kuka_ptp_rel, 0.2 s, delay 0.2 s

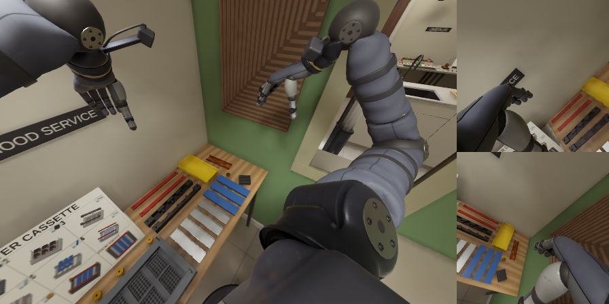R joints -53 75 105 123 98 -102 19, 312 -456 551, 0 0 -100, 100 0 0, 96, tips 15 -12 123, 21 106 124, 4 106 125, -13 107 122, -28 104 102. L joints 110 -2 -78 73 70 -97 72, 553 -112 564, 0 0 -100, -100 0 0, 96, tips 15 12 123, 21 -106 124, 4 -106 125, -13 -107 122, -28 -104 102. Torso joints 931. Base. Head -45 43. Camera 109 -58 767, 52 -51 -68, -70 -71 0

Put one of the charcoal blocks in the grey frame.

SET_base({forward 0.0, left 0.0, turn_left 1.40})
